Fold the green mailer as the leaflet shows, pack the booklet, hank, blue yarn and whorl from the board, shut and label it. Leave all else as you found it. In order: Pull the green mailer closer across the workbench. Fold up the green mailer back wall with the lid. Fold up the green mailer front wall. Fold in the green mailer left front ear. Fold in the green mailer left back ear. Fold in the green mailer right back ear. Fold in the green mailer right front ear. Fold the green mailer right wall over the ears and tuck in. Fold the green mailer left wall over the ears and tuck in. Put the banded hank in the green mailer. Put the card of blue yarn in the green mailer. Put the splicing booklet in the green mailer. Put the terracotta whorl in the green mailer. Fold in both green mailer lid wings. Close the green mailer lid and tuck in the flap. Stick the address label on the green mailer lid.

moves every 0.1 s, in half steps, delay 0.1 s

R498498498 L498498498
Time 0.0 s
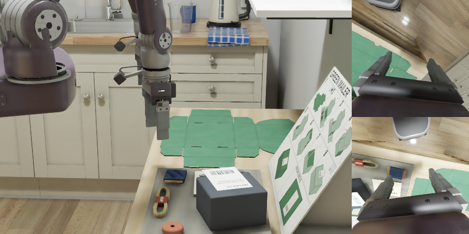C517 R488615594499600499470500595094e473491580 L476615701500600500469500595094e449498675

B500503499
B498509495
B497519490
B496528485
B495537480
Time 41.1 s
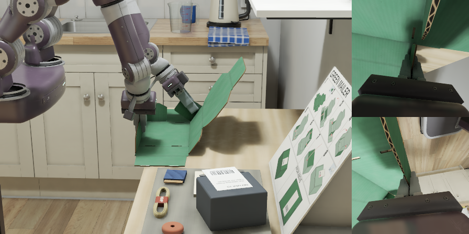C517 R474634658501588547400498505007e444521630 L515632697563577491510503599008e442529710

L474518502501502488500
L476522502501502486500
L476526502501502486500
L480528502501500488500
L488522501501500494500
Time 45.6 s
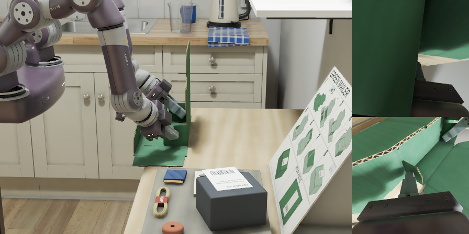C517 R498633639550565557505432573000e449531609 L507636697577563491512500599007e440534709

R518500546482498502500
R527498539484500503500
R533498529490500501500
R532498519
R519498510
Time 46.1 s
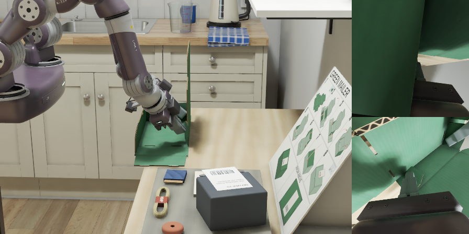C517 R505633650548573548506443582000e450528623 L507636698577563492510500599007e440534709

R508500503
hold
L496516498
R500498498
R483498488502500498500
R464498477506500499500
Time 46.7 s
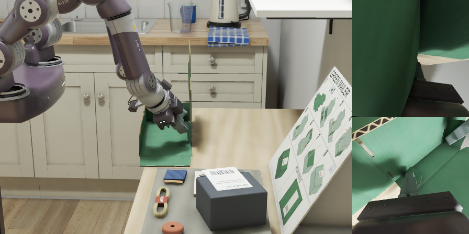C517 R505632650548573548505442582000e449528623 L507636698578562492510500599007e440535708

R463500462514500499500
R472500451520500498500
R484502432514500499500
R488502417
R463502420500498502500
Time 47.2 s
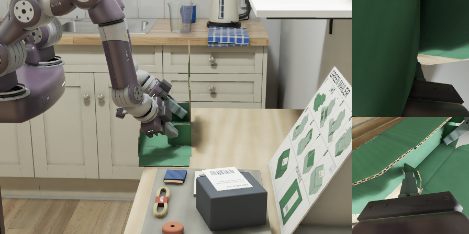C517 R498632638549567556505434575000e448529611 L507636698578562492511500599007e440535709

R434502432499496506500
R417500446499494508500
R409500460497494506500
R404500479497494506500
R405500503497494508500
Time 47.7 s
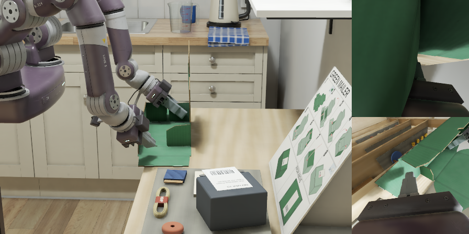C517 R481633620545569557504434575000e439527595 L507636698578562491511500599007e440535709

R434498544497494508500
R471498574497494508500
R519500552
R559500517
R573500515502498502500
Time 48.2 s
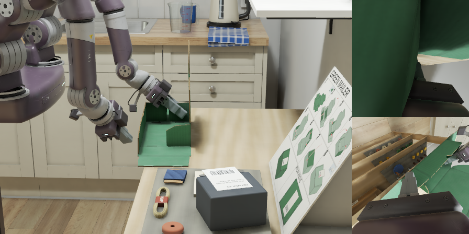C517 R468633629539572557505436577000e437523600 L507636698578562492511500599007e440535708

R570498528
R552498541
R534498545
R518498548
R505498553
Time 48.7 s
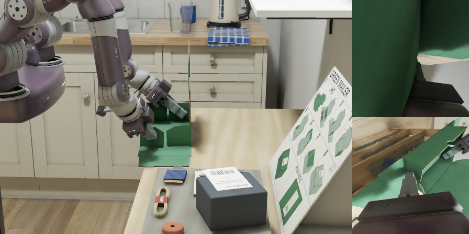C517 R484633639537572558505436576000e445525611 L507636698578562492510500599007e440535708

R491500549
R482500545
R471498535
R468498525
R498500500
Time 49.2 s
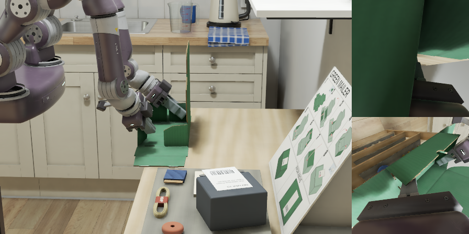C517 R480632650538572558505436576000e444524618 L507636697578562491512500599007e440534708

R530502475
R532500455
R517500443
R500500434
R486502428
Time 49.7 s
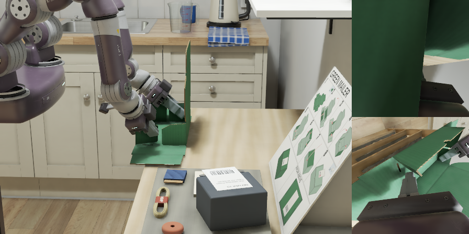C517 R485633640538572559505435576000e445525609 L507636697577563491511500599007e440534708

R466506433501506494500
R448508437505510490500
R439508440505510488500
R439508440505510488500
R441508442507510489500
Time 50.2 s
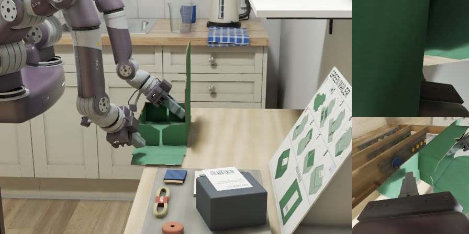C517 R473634621546566559504432573000e436529590 L507636697577563492511500599007e440534708

R445510447505510488500
R465506467503506494500
hold
hold
hold
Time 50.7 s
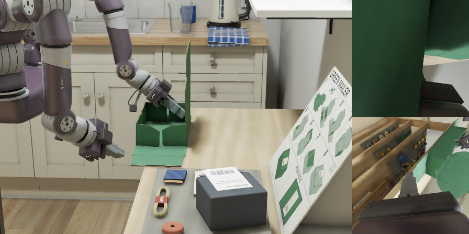C517 R463636611554561558504429570000e429533580 L507636697577563492511500599007e440534708

hold
hold
R502500502
hold
R502500502
hold
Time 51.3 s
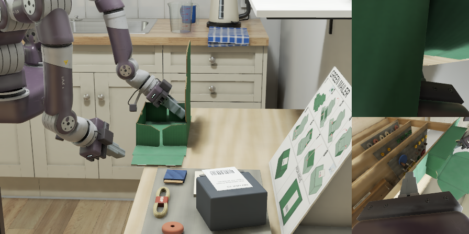C517 R464636611553561558504429571000e429533580 L507636697577563492511500599007e440534708

hold
R500532504
R502562504
R510570503
R520562504498498500500
R542534502
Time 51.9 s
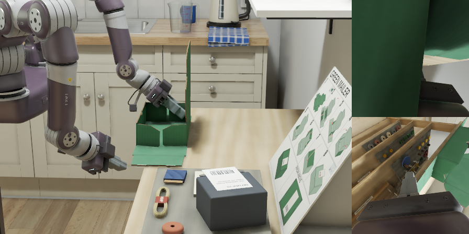C517 R465647611553561559504429570000e433543577 L507636697577563492511500599007e440534708

R558502499
R540472500500500500500
R514450501
R502436502
R504428502
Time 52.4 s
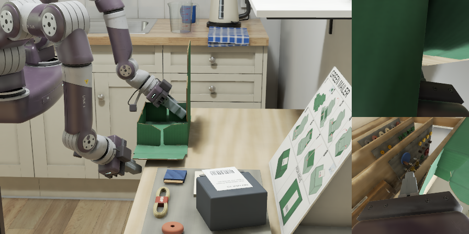C517 R474646611553561559503429570000e438543581 L507636697577563492510500599007e440534708

R523426510504500500500
R540428520508498501530
R546438524
R542450526500500498540
R535460533492502497530
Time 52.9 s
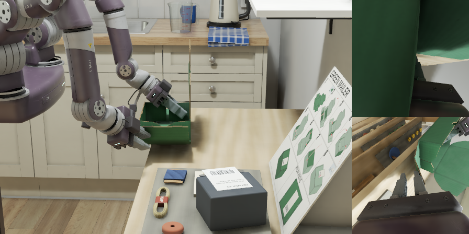C517 R481627615552560561503427569030e436527590 L507636697578562492510501599007e440535709

R526466541482502498534
R522470548474504496500
R519474556470506493500
R517480556467506493500
R515486554463506491500
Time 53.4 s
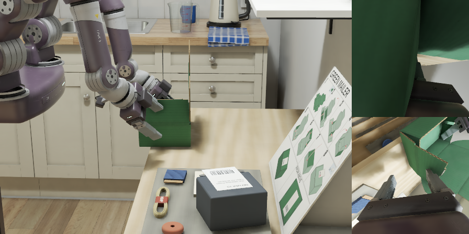C517 R489618628557569544504444583080e432513613 L507636697578562492510500599007e440535708

R516494548463506489500
R516504544465506489500
R517512538465504491500
R515520530463502493500
R514524521462502497500
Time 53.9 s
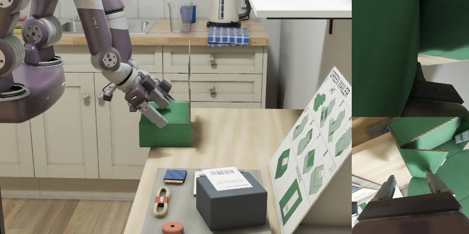C517 R493619640566574516504475597080e429513631 L507636697578562491511500599007e440535709

R513526513464502501503
R511532507473500506503
R510536499483500510496
R507538495491500511500
R503536492499500512480
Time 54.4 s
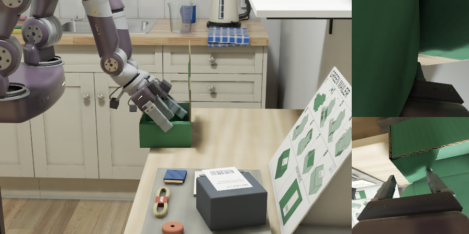C517 R496627642562578498504500600080e435519639 L507636697578562491511500599007e440535708

R501532492501500514500
R499530494501502514479
R499532494499500512500
R499532490499500508500
R499520492500500504500
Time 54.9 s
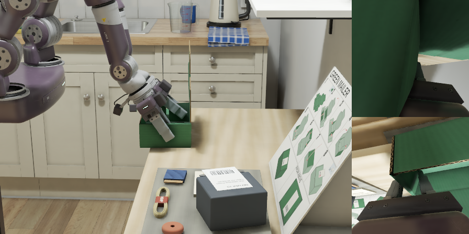C517 R496635641553585498504500600042e440522638 L507636697578562491511500599007e440535708

R498510496
R498508496500502502460
R499506494498502502460
R499506494496500502490
R500506500496502502493
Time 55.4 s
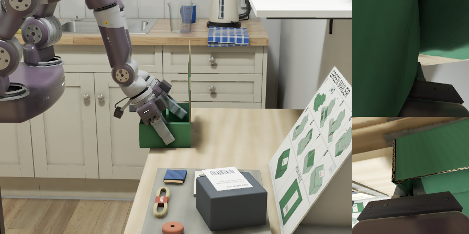C517 R496637640552585500504498600013e441524637 L507636697578562491511500599007e440535708

R500504500498502500493
R500504500498502500493
R502502500498504500493
R502498500
R502496500
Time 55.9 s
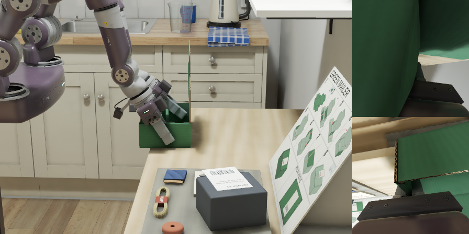C517 R495637640552586499503500600013e441524637 L507636697578562491511500599007e440535708

R502496500500504500500
hold
hold
R504502498501504494509
R508506497499504488500
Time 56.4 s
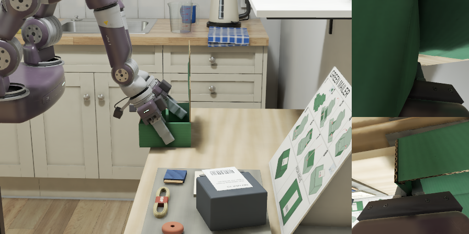C517 R495637640552585499503500600013e441524637 L507636697578562491511500599007e440535708

R512506497498504482500
R510510499500502482509
R508516501
R504518500498502496500
R504518500498502496500
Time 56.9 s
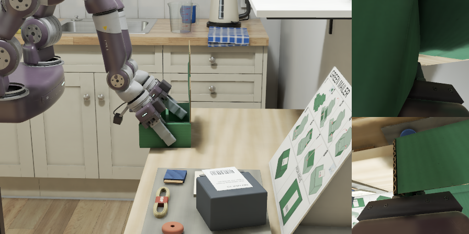C517 R497637640560580498503499600015e441526638 L507636697578562491511500599007e440535708

R504518500
hold
R504518498498502496513
hold
hold
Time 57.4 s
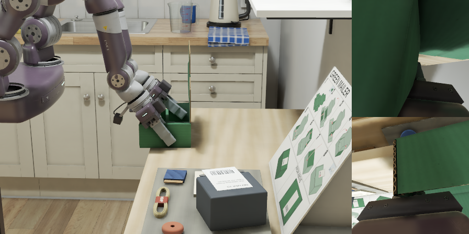C517 R497638640559581498504500600028e442526638 L507636697578562491511500599007e440535708

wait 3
R504514500
R504508498
R504502498
R504502498
hold
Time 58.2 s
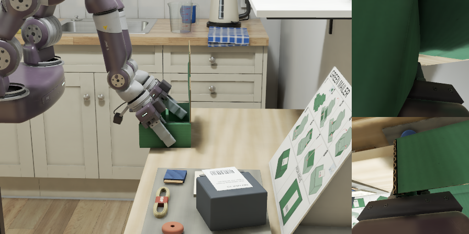C517 R497637640559580498504500600028e441526638 L507636697578562491511500599007e440535708

hold
R504506500500500496472
R504508500 L498516502500500498506
hold
hold
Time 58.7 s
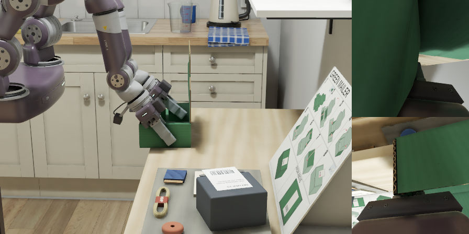C517 R497637640560580498503500600013e441526637 L507636697577563491511500599013e440535708

hold
L496508500499500494509
L482488498
L466466499500500496500
R502508496498508496500 L462448497
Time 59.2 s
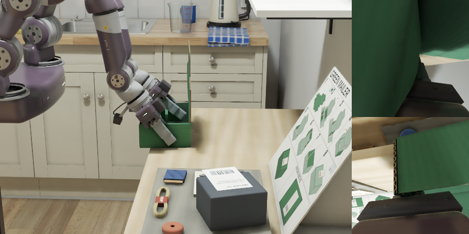C517 R497637640560580499501500600013e441526637 L505634697578562491511500599022e436531709

L464444501498500498478
L454454520483502507500
L442466543470504517500
L437474554464504523500
L436484558460504522500
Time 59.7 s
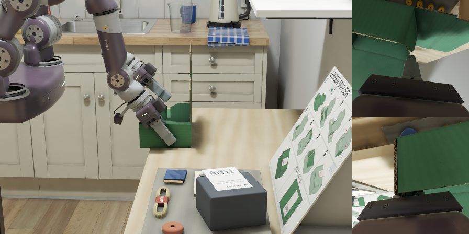C517 R497637640560580497504500600013e441526638 L491622703573566480512516598000e424518720

L442508561460506524500
L448532560459506526500
L456548558459506526500
L464556559462504525500
L466558559464504523500
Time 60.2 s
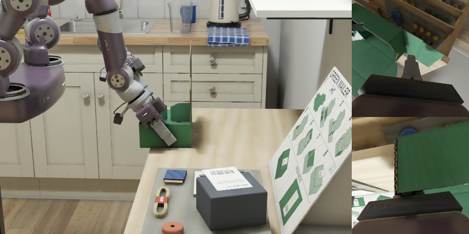C517 R497637640560580498504500600013e441526638 L477628719556567450509554583000e433523745

L467554553466504521500
L477534532479502512500
L491512509
hold
L500500498
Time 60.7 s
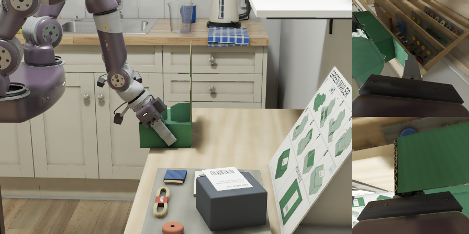C517 R497637640560580498504500600013e441526638 L471637728547561436504571570000e436533759

L500506500
L500532496
Re504510502 L503558492e536554521
L509566493500498500500
L521562494500496502500
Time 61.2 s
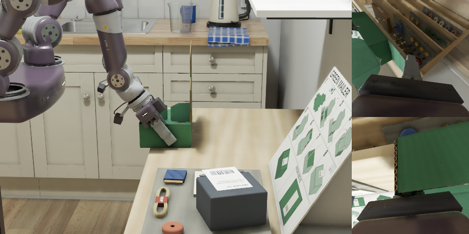C517 R497637640560580497504500600013e441526638 L471646727547561436504571570000e442543763

L543534494
L557502495502496500500
L539474496
L514452497
L502436500
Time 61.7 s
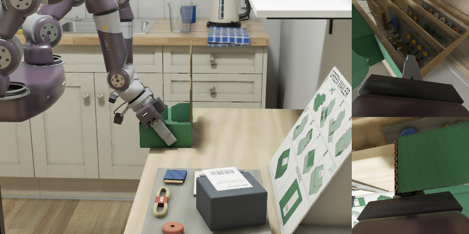C517 R497637640560580497505500600013e441526638 L481648726548561438501571571000e447542758

L502428496
L517426488496500500500
L534428479492502499530
L539438473
R500508500 L537450469498500500540
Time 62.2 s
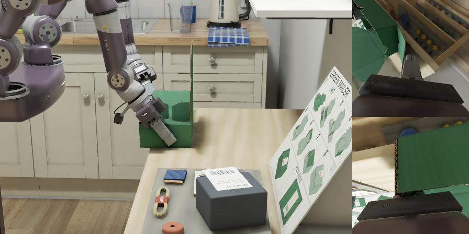C517 R497637640560580497506499600013e441526638 L486629724548560436502573569029e443527751

L529460465508498497530
L522464458518498496525
L515470449525496494500
L511474443529494491500
L509480443533494489500
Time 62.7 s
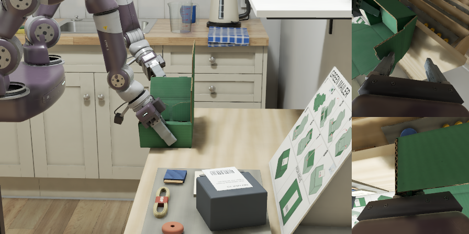C517 R497637640560580497505500600013e441526638 L493620712552567447502561579080e438515734

L509484447533494487500
L509492451533494487500
L510502455535494487500
L512512461535496487500
L511518467535498489500
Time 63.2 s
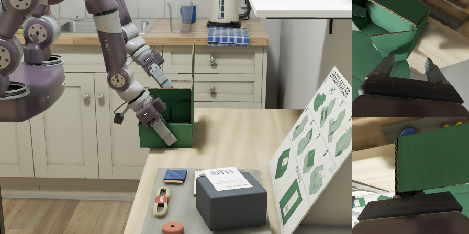C517 R497637640560580497505500600013e441526638 L496618700562573472502534594080e429513719

L511524473535500493500
L512528481532500499500
L511532493526500504500
L510534501518500506496
L508534505509500509500
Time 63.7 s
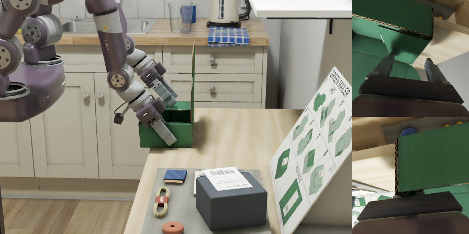C517 R497637640560580497505500600013e441526638 L499626694564577496503503600081e433520707

L503536506505500512484
L500532504503500514500
L497530506501500512482
L499532508501500510500
L499530510501500510500
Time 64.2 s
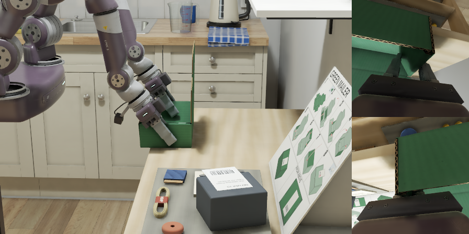C517 R497637640560580497505500600013e441526638 L500635695555584498503500600043e440524706

L499520506
hold
hold
L500498502500498500460
L500498500500498500460
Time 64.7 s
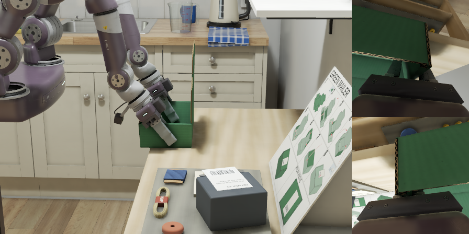C517 R497637640560580497505500600013e441526638 L500638696552586498503500600042e441526706

L499500506500500500470
hold
hold
hold
hold
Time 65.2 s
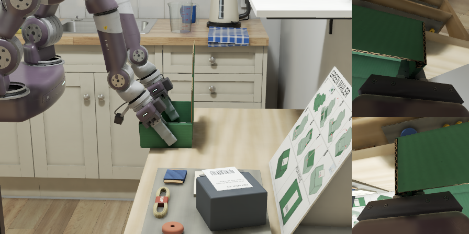C517 R498637640560580497505500600013e441526638 L500638697551586498503500600013e441526706

L500498496
L500494496500498500500
hold
hold
L500496498
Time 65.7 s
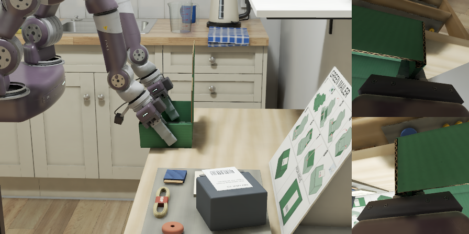C517 R498637640560580497505500600013e441526638 L500638696551586499503500600013e441525706

hold
hold
R513508471 L517496467498500500500
R527508442498502496500 L534496439
R532506431498504496500 L541498425498502500500
R532506431 L543496426498504498500
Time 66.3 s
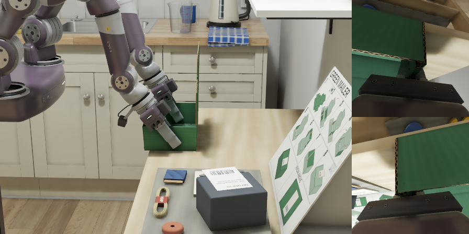C517 R502637630560580496506500600013e443527631 L506638687551586498505499600013e446526700

R532506433500504496500 L541496427
R530506438500504496500 L538494433498502498500
R518506461 L524494456
hold
L503494494
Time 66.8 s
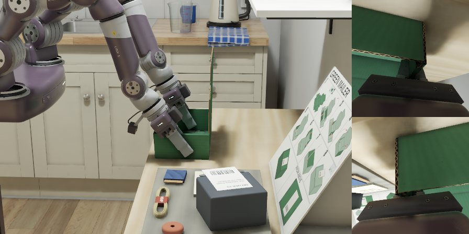C517 R509637618560580495508500600013e445529623 L513638674550586497507499600013e451529692

hold
R498506500500502498509 L502496496498500498509
L504500496499500494500
L506502499497498488500
L506504499497498484500
